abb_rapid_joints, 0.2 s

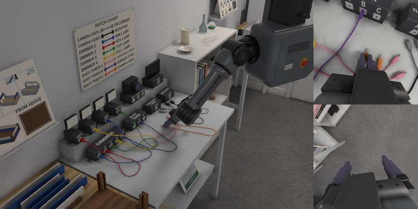R joints 83 69 -102 88 -71 -2 109, 448 -490 176, 0 0 -100, 0 -100 0, 94. L joints -4 47 -46 103 31 -65 70, 403 384 21, 48 43 -77, 67 -74 0, 10. Torso joints 539. Base. Camera -1008 1194 1126, 76 -40 -51, -47 -88 0
T_ROB_R: MoveAbsJ [82.9,69.1,-102.4,88.1,-70.9,-1.9,108.9], vmax, fine, tool0;
T_ROB_R: g_MoveTo 94.0;
T_ROB_L: MoveAbsJ [-4.4,47.2,-45.9,102.5,31.1,-65.4,70.1], vmax, fine, tool0;
T_ROB_L: g_MoveTo 9.9;
Set_torso [538.7];
Set_base [0.0,0.0,0.0];

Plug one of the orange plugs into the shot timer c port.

T_ROB_L: MoveAbsJ [-5.8,48.3,-42.4,104.9,27.8,-66.0,70.2], vmax, fine, tool0;
T_ROB_L: g_MoveTo 0.0;
Set_base [0.1,0.1,0.0];
